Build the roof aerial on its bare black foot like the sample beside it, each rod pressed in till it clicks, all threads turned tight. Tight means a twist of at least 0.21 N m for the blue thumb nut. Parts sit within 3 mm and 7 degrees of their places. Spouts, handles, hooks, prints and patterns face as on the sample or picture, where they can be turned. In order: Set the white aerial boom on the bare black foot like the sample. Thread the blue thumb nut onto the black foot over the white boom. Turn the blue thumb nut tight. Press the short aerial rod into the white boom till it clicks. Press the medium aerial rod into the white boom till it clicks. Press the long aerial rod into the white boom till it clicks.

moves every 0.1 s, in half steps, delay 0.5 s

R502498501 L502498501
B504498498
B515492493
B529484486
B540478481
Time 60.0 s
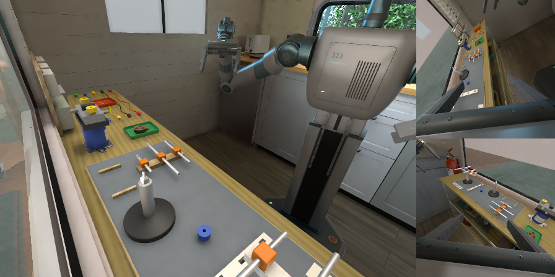C529 R511542460486556418402504519128e536575558 L592543338428558539567541562128e704561308

B546475479
B546476479
B540479481
B528485486
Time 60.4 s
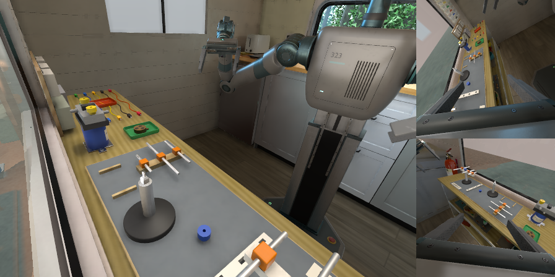C529 R509541461485556418402503520128e534575558 L590542338428557539567542561128e699561306

B513492493
hold
hold
hold
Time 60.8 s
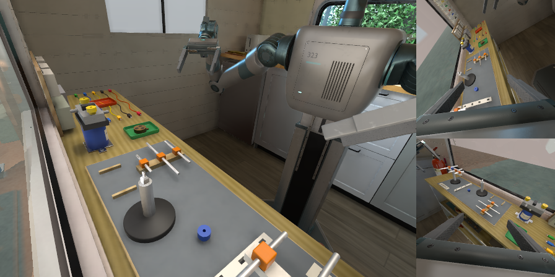C529 R484543461480556420404504527128e520575558 L557543334432558544571541557128e670561297

hold
hold
hold
hold
